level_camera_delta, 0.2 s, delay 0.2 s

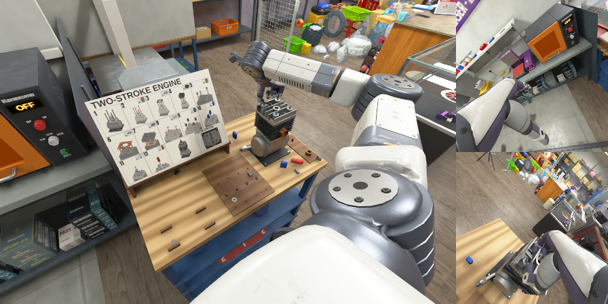R 140 431 661, 1 100 2, 67 -2 74, 12, tips 18 28 106, 17 66 108, 6 43 74, -10 40 66, -21 39 60. L -575 171 -158, 0 100 0, 70 0 -72, 96, tips 15 12 123, 21 -106 124, 4 -106 125, -13 -107 122, -28 -104 102. Base. Head -44 47. Camera 686, 0 73 68, 100 0 0

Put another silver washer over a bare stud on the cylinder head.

R492488481500500500503t500498500i500502499m500500499r500500500l500500500 L500500500 B500500500
